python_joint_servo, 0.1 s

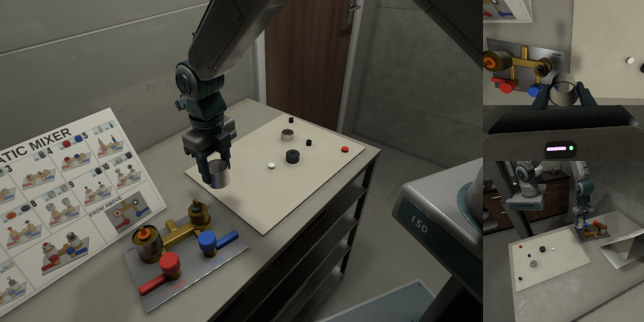R joints 19 45 -30 98 30 46 -3, 469 -350 158, 0 0 -100, -87 -50 0, 52. Torso joints 605. Base. Camera 542 142 571, -21 -76 -62, -94 32 -8
arm.servo_j([0.333, 0.783, -0.530, 1.703, 0.524, 0.797, -0.060])
arm.gripper.move(0.052)
torso.move(0.605)
base.move(0.000, 0.000, 0.000)

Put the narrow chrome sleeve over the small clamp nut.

arm.servo_j([0.293, 0.828, -0.528, 1.594, 0.519, 0.856, 0.024])
arm.gripper.move(0.042)
